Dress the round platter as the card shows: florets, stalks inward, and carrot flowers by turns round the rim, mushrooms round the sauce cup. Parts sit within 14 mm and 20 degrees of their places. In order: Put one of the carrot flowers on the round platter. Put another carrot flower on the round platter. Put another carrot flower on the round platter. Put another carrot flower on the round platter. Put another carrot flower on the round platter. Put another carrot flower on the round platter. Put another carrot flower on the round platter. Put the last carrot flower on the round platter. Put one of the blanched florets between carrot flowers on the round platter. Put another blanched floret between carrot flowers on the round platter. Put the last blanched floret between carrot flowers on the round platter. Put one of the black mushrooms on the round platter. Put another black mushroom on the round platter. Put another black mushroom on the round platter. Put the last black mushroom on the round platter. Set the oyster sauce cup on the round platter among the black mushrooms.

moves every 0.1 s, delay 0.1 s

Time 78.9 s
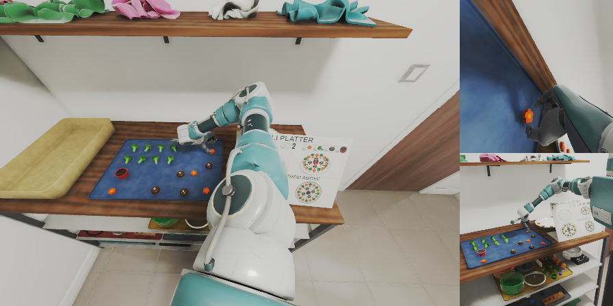C548 R471657394540591494513500599025t515519624i515575625m507544574r490540566l479539560e516564354 E424548

R501505499
hold
hold
Rt501505500i501495500
Rt501511500i501489500
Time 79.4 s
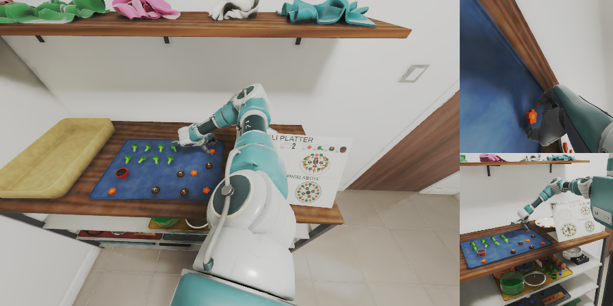C548 R471658395540591495513500599025t514519624i515575625m507544574r490540566l479539560e515565354 E424548

Ri501488500
Rt501501500i501498500
Rt501505499i501493498m500500499r500500499l500500499
Rt502509498i502489497m500500497r500500497l501500497
R500502497t502511498i502487497
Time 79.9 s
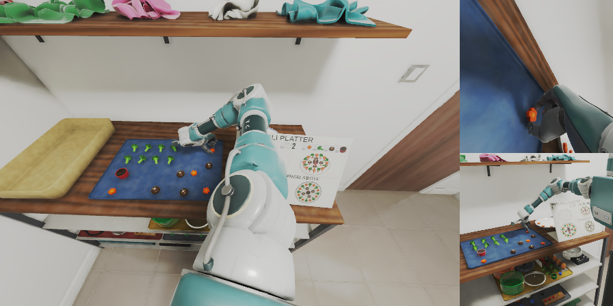C548 R471658395540591495513500599014t514527624i515568625m507544574r490540565l479539559e515565354 E424548

Rm500500497r500500497l501501497
R500498498i501491498m500500497r500500497l501500497
R500492498m500500497
R501482498t501510497i501491498m500500497r500500497l500500498
R503470498
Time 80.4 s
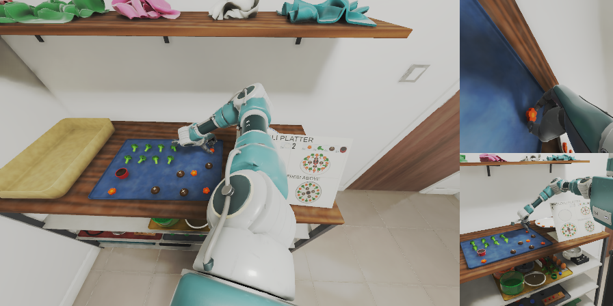C548 R471656394540591495513500599011t515528624i515565625m507544569r490540561l479539555e517563354 E424548

R509462499500502500500i502490498m500500497r500501497l500500498
R518459500500505500500
R531461501500508500500t501509498m500500497r500501498l500501498e529484494
R543466503500511500500e535485491
R554475504499514500500t501510498m500501498r500501499e536486488
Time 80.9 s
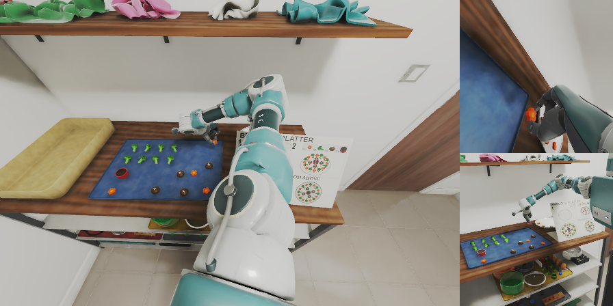C548 R478638395540591493519500598010t515529624i516565625m507544565r490540558l479540552e527556352 E424548

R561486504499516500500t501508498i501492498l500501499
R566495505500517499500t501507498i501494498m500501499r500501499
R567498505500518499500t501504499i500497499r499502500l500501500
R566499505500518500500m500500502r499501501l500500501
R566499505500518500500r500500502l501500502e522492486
